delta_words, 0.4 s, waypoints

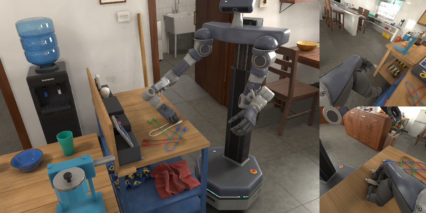R 48 810 1360, 33 90 29, 67 0 -75, 12, tips 17 28 107, 17 66 108, 6 44 74, -10 40 66, -22 39 60. L 318 666 1039, -82 57 3, 4 0 100, 60, tips 15 -9 125, 21 -84 126, 4 -85 125, -12 -85 122, -28 -87 109. Base. Camera 815, -3 46 89, 100 6 0

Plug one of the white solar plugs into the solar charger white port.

R right 4 down 10 near 5 tipaway 0 open 1t500500500i500500500m500500499r500500500l501500500 L right 0t500500500i500499500m500500500r500500500l500500501 B500500500
